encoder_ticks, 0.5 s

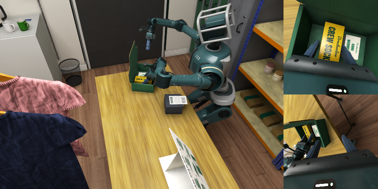R joints 87 53 -67 94 109 -87 44, 493 -197 948, 8 50 -86, 1 -87 -50, 70. L joints 107 28 -110 118 -118 74 -82, 478 74 843, 57 1 -82, 1 -100 0, 72. Torso joints 249. Base. Camera 270 1274 1884, 14 -70 -70, -98 -17 -2
3041,2656,1283,3119,3289,1060,2547,70,3269,2366,791,3395,702,2890,1117,72,249,0,0,2048

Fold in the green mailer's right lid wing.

3041,2656,1283,3119,3289,1060,2547,70,3305,2378,819,3413,751,2912,1101,72,249,0,0,2048
